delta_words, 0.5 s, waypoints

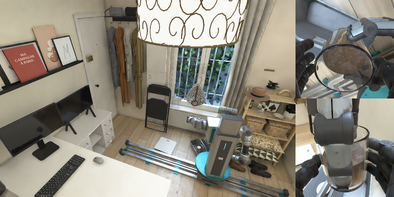R 938 1726 1710, -53 9 84, 85 0 53, 70, tips 0 -45 145, 23 42 147, 0 42 146, -23 42 146. L 928 1708 1725, -1 100 -1, 52 0 -85, 98, tips 0 58 145, 23 -56 147, 0 -57 147, -23 -56 147. Base. Camera 2060, 0 51 86, 100 1 0

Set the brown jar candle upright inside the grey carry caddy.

R up 1 tipaway 0 close 15t500532493i500482498m500482498r500482498 L right 0 tipaway 0 close 18t500492500i500510500m500511500r500511500 B500500500
